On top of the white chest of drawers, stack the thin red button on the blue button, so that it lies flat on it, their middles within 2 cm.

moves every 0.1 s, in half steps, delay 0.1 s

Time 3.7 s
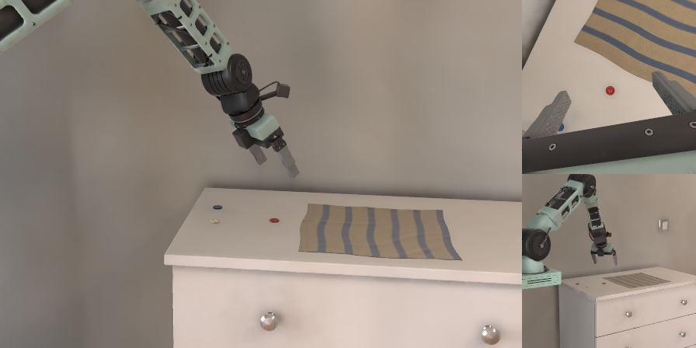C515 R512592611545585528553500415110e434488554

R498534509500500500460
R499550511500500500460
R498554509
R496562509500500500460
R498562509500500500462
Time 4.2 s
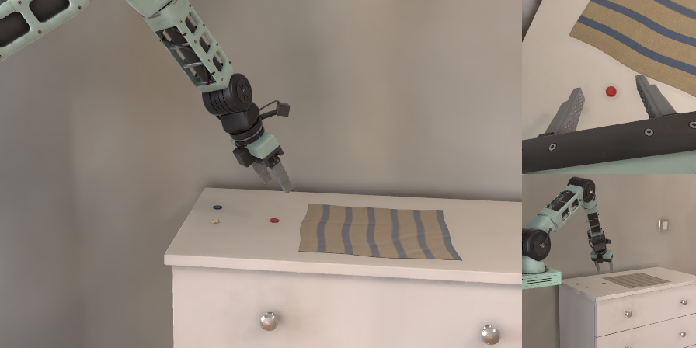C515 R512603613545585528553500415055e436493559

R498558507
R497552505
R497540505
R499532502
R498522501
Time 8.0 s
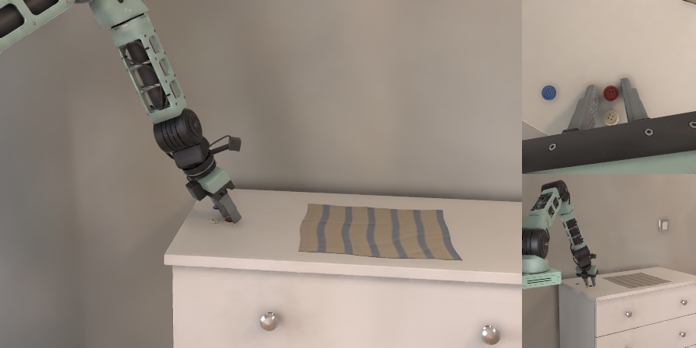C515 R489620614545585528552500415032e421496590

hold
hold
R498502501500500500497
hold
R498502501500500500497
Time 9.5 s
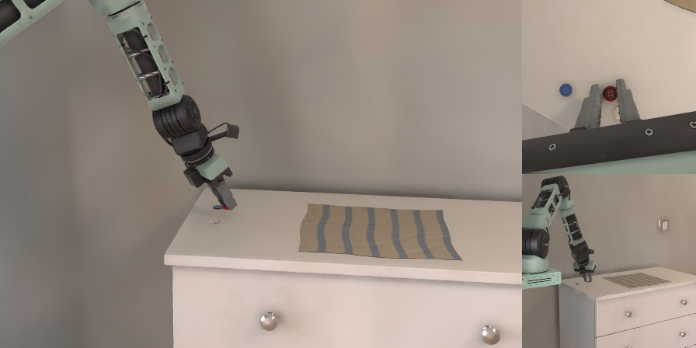C515 R486613619543586528554500416021e419491587

R469500552
R478506539
R484506523
R493504510
hold
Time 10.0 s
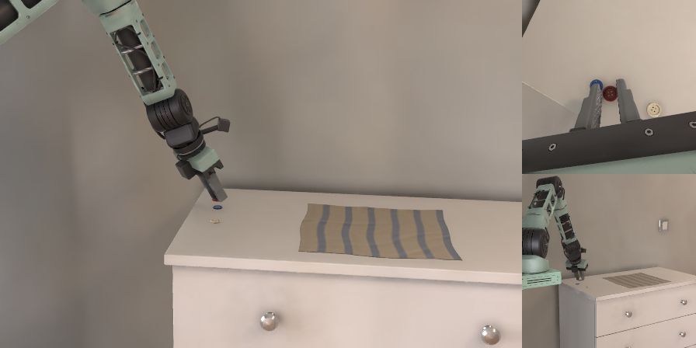C515 R481614629542586528556500417021e415492592

hold
hold
R497502513
R499506525
R498512530
R499514525
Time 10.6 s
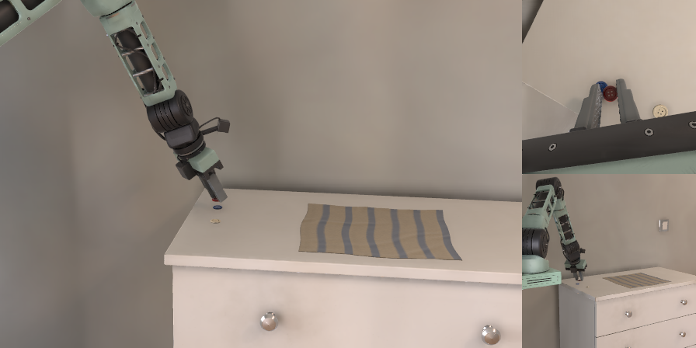C515 R481615632542586528556500417021e415494594

R497516518
R499514511
R499512504
R498508501
hold
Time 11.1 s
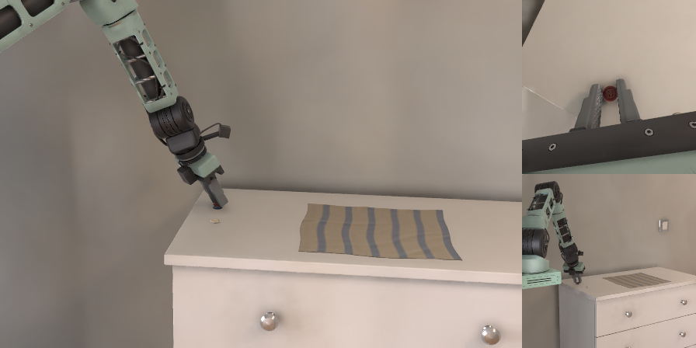C515 R481619635542586528556500417021e415497596

hold
hold
R498498501500500500510
R498498501500500500509
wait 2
R498490499500500500519
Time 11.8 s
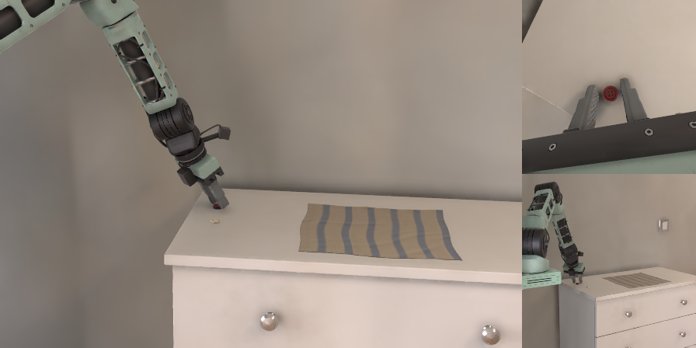C515 R481619636542586528556500417031e415498597

R495472497
R492452494500500500540
R485438490
R477432486500500500527
R470430481
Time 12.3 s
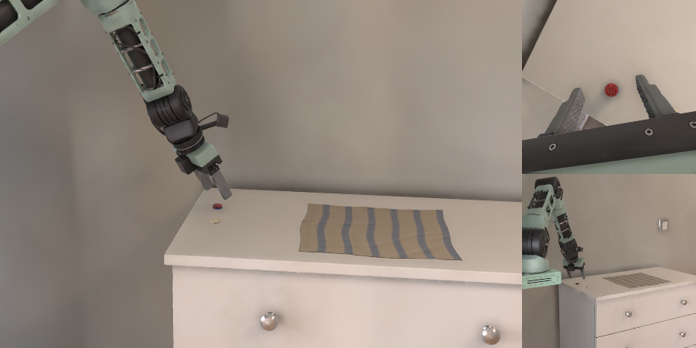C515 R480611634542586528556500417070e413490592

R469440480500500500520
R472452483
R480470489
R490486494
hold
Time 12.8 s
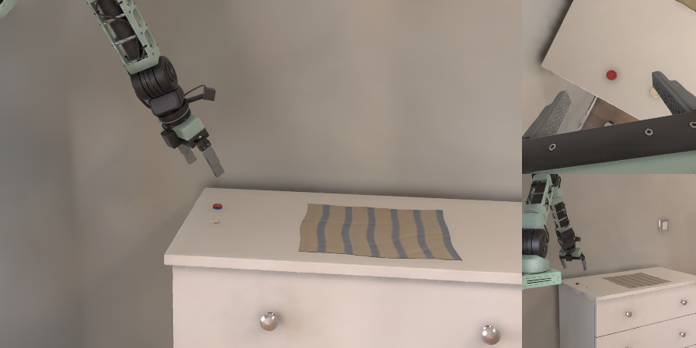C515 R473597630542586529556500417110e406478584

hold
hold
hold
hold
hold
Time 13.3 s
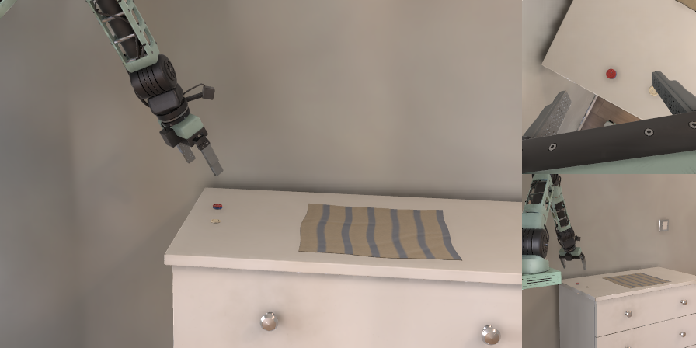C515 R473597630542586529556500417110e406478584

hold
hold
hold
hold
hold
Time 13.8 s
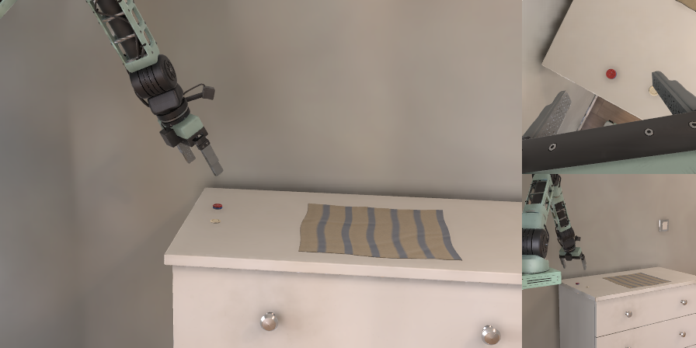C515 R473597630542586529556500417110e406478584

done
